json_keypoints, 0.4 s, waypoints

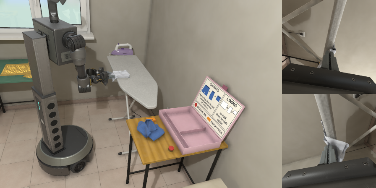R 531 -118 84, 98 -16 -8, -7 5 -100, 2. L 568 -23 70, 83 -55 -4, 3 -2 100, 3. Base. Camera -648 -1543 1049, 64 56 -53, 70 -71 9
{"right": {"points": [412.9, -99.6, 93.4, 531.8, -119.0, 94.7, 530.2, -118.0, 73.0]}, "left": {"points": [468.6, 43.6, 74.1, 568.8, -23.2, 80.8, 568.0, -22.7, 58.2]}, "base": [0.0, 0.0, 0.000]}

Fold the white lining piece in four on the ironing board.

{"right": {"points": [412.9, -99.5, 93.5, 531.7, -118.8, 93.9, 530.2, -117.9, 73.9]}, "left": {"points": [467.2, 44.0, 76.4, 567.2, -22.8, 81.9, 566.6, -22.4, 62.0]}, "base": [-0.1, 0.0, -0.001]}
